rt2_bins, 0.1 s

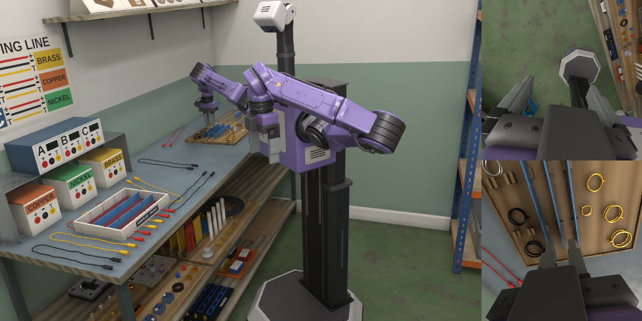R 45 -788 87, 0 1 -100, -62 78 0, 23. L 317 280 302, 0 0 -100, 0 -100 0, 94. Base. Camera 840 1213 714, -40 -84 -37, -88 46 -8

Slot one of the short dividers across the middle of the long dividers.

0 126 126 126 128 128 129 191 128 128 128 128 128 128 0 128 128 128
